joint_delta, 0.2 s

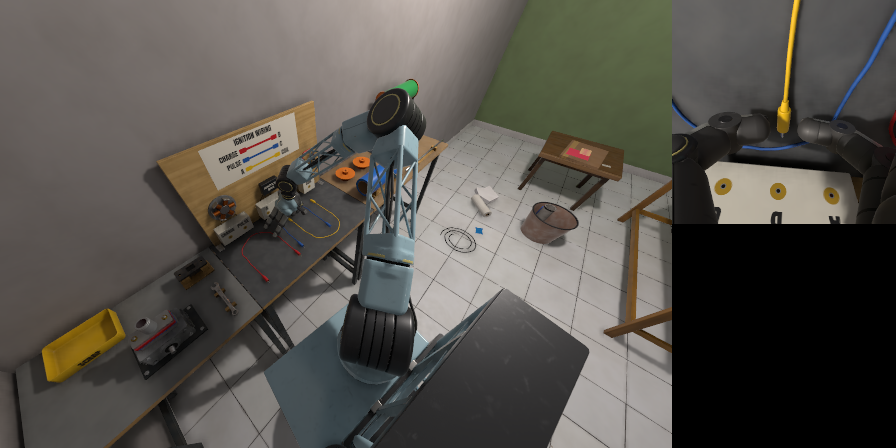R joints 52 57 54 109 -73 38 -60, 734 -137 21, 23 2 -97, -21 98 -3, 23, tips 0 -24 158, 30 122 159, 0 22 160, -30 122 159. Torso joints 531. Base. Camera 2 154 830, 52 -41 -75, -62 -78 0

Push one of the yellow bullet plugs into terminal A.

R490512482498484486506501t500500500i500503497m500500500r500503497
